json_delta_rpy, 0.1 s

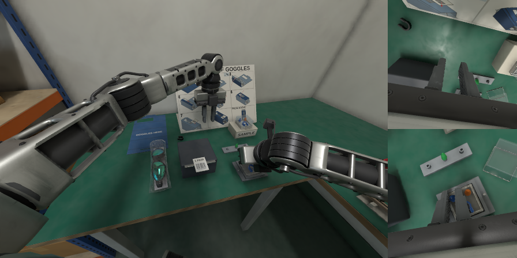R 458 -81 51, 55 15 -82, 27 -96 0, 11. L 579 81 111, -6 -3 -100, 46 -89 0, 25. Base. Head 15 38. Camera 123 22 412, 76 20 -61, 26 -97 0

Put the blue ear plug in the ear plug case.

{"right": {"position": {"x": -0.1, "y": -0.2, "z": -0.7}, "rotation": {"roll": 0.7, "pitch": 0.2, "yaw": 0.0}, "grip": 0.07}}
